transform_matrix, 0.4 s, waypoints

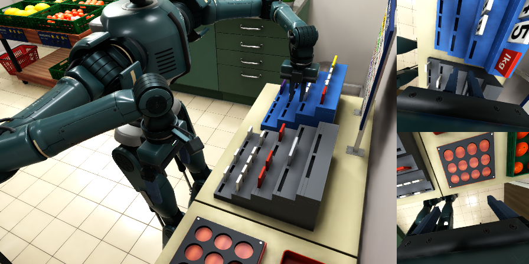R 299 -348 282, 0 0 -100, 0 -100 0, 110. L 450 198 183, 0 0 -100, 100 0 0, 22. Base. Camera 589 -691 756, -41 66 -63, 89 45 -10
right matrix: 1.000 0.000 -0.001 0.299 0.000 -1.000 0.000 -0.348 -0.001 0.000 -1.000 0.282; gripper: 0.110
left matrix: 0.002 1.000 0.002 0.450 1.000 -0.002 -0.003 0.198 -0.003 0.002 -1.000 0.183; gripper: 0.022
base: 0.000 0.000 0.000

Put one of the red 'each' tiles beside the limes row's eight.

right matrix: 1.000 0.000 0.000 0.300 0.000 -1.000 0.000 -0.348 0.000 0.000 -1.000 0.283
left matrix: 0.011 1.000 0.000 0.435 1.000 -0.011 -0.010 0.110 -0.010 0.000 -1.000 0.150
